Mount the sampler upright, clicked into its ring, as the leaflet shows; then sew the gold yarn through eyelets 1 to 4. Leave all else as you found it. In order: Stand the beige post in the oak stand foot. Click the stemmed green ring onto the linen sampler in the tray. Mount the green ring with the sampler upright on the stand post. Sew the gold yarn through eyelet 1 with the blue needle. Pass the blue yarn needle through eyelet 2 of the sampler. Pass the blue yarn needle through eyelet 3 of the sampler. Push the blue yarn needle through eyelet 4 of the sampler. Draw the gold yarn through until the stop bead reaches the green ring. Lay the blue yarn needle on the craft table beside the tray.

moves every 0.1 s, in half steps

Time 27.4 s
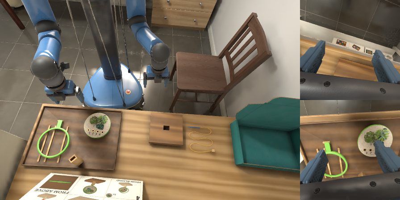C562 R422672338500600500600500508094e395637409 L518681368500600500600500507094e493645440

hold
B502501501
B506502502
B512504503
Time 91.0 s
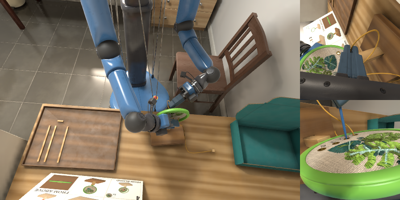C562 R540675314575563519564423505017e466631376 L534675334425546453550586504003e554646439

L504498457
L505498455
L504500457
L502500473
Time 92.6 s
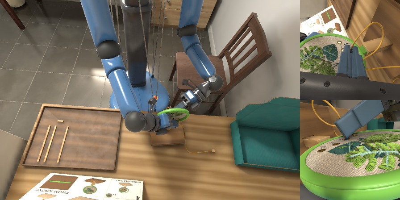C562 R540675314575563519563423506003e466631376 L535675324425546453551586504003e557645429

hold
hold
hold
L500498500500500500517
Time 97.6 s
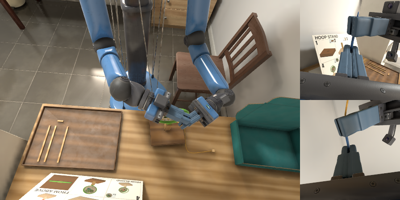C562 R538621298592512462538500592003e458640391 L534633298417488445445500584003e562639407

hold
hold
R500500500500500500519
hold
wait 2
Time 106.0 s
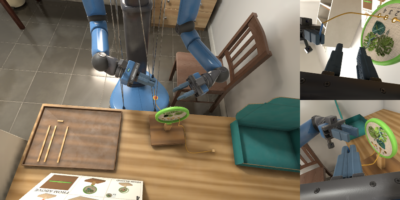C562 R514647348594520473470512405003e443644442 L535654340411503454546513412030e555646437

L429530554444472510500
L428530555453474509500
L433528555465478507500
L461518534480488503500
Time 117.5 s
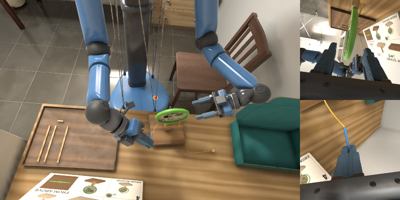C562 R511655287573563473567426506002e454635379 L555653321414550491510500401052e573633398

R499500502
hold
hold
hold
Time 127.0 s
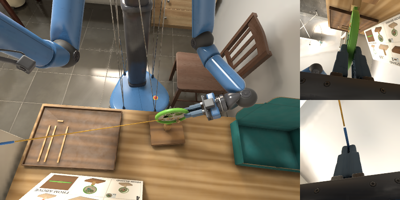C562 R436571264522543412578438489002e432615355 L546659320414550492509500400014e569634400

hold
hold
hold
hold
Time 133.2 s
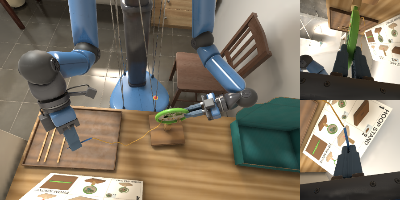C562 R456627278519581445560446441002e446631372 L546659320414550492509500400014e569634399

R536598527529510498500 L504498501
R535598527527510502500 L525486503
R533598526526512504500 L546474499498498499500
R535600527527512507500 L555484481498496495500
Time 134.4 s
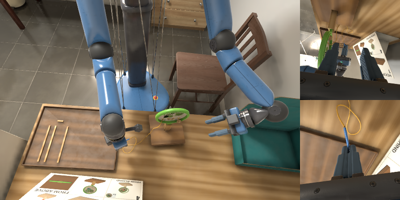C562 R479693296500600498544498410002e459632375 L570662304425566493509500400044e581617381

R529586518504502501500 L499498502
R519568512
R509548506
R502540501
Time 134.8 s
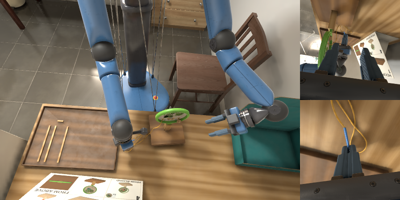C562 R483709299499600500543500410002e461630373 L570662304426566493510500400044e580617382

R500534500
R500520500
hold
R499502502
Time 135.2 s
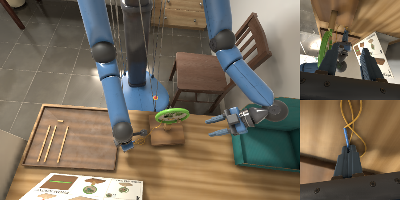C562 R483713299499600500543500410002e462629371 L570662305426566493510500400044e580617382

hold
R499502502500500500528
hold
hold
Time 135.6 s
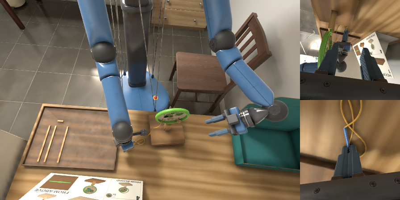C562 R483713299499600499543500410002e462629372 L570662305425566493510500400044e580617382

hold
hold
hold
hold
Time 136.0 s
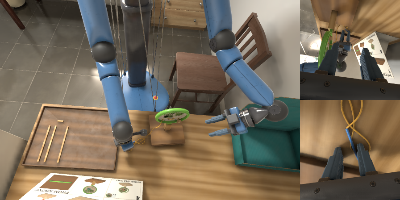C562 R483714299499600499543500410030e462629372 L570662305425566493510500400044e580617382

hold
R500494500
R501466498
R501432498
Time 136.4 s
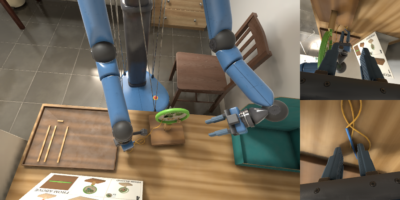C562 R483711299499600499543500410030e462630373 L570662304425566493510500400044e580617382

R499418502
R499416502
R499416502
R499422502
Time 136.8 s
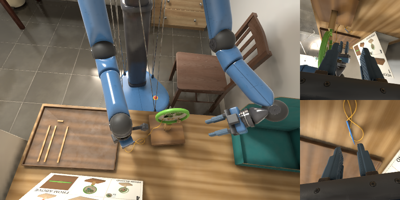C562 R483692299500600499543499410030e461632376 L570662305425566493510500400044e580617382

R498454499
R498484499
R500498500
hold
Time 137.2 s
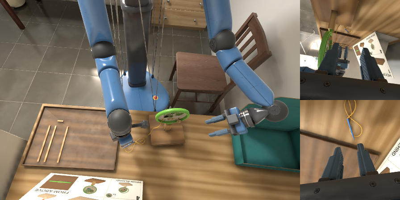C562 R483686299499600499543500410030e461632376 L570662304425566493510500400044e580617382

hold
hold
hold
hold
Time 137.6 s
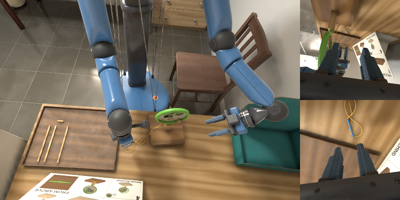C562 R483686299499600500543500410030e461632376 L570662305425566493510500400044e580617382

hold
hold
hold
hold
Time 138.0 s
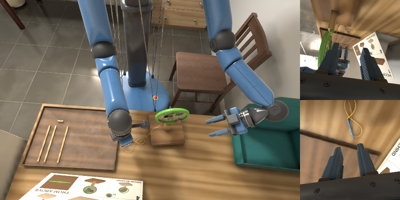C562 R483686299499600500543500410030e461632376 L570662304425566493510500400044e580617382

done
